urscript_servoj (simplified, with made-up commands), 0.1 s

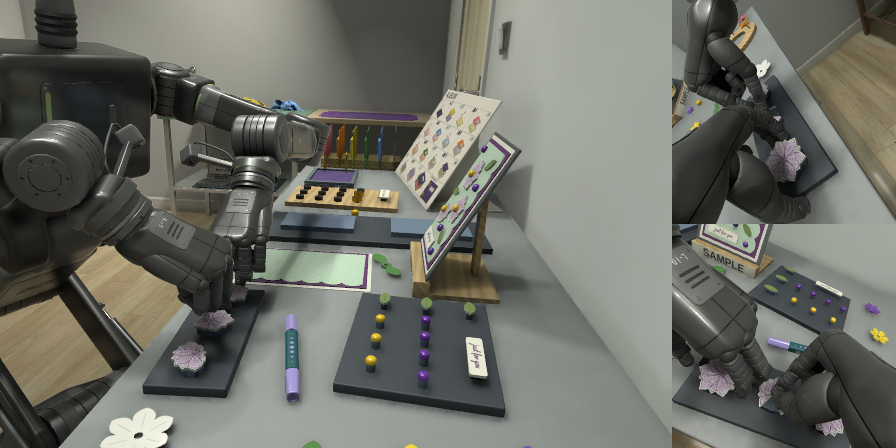R joints 78 49 -64 96 84 -59 20, 563 -152 49, -15 30 -94, 89 46 0, 0, tips 13 41 123, 18 45 124, 6 44 64, -10 42 57, -22 41 52. L joints 83 18 -75 91 71 -60 5, 524 -78 24, 3 -5 -100, -42 91 -6, 67, tips 15 -6 125, 24 -87 125, 6 -88 125, -10 -40 66, -22 -39 59. Torso joints 181. Base. Camera 956 -507 325, -50 80 -32, 84 54 3
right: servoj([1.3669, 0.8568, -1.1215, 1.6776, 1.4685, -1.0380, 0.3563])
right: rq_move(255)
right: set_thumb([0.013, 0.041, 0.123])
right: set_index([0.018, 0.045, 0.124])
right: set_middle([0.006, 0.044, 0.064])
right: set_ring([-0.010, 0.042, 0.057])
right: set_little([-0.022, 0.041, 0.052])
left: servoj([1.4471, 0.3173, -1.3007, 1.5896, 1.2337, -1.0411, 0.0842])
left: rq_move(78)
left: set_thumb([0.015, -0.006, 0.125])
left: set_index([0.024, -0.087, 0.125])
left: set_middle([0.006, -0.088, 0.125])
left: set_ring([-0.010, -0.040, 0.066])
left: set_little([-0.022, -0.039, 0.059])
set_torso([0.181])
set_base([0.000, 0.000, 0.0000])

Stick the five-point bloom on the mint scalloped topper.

right: servoj([1.3656, 0.8557, -1.1237, 1.6750, 1.4679, -1.0401, 0.3544])
right: set_thumb([0.014, 0.042, 0.123])
right: set_index([0.018, 0.044, 0.124])
right: set_ring([-0.010, 0.042, 0.058])
right: set_little([-0.021, 0.041, 0.053])
left: servoj([1.4456, 0.3137, -1.3083, 1.5799, 1.2391, -1.0540, 0.0824])
left: rq_move(117)
left: set_thumb([0.015, -0.007, 0.125])
left: set_middle([0.006, -0.079, 0.125])
left: set_ring([-0.010, -0.041, 0.066])
left: set_little([-0.021, -0.039, 0.060])
set_base([0.000, 0.000, 0.0003])
